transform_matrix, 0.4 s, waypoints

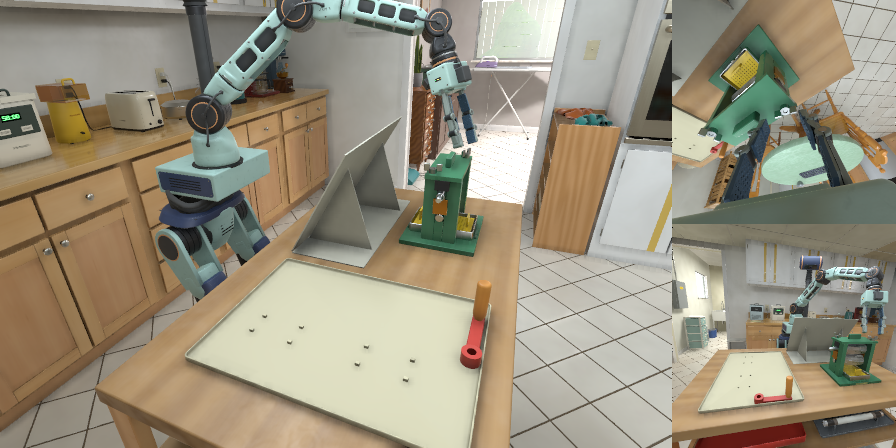R 710 160 240, 37 -18 -91, 41 91 -2, 54. Base. Camera 824 -870 487, -38 81 -44, 91 41 -3
matrix: -0.835 0.411 0.366 0.710 0.370 0.911 -0.180 0.160 -0.408 -0.015 -0.913 0.240; gripper: 0.054
base: 0.000 0.000 0.000

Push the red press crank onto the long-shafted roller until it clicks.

matrix: -0.902 0.274 0.334 0.687 0.226 0.958 -0.176 0.081 -0.369 -0.083 -0.926 0.282; gripper: 0.046
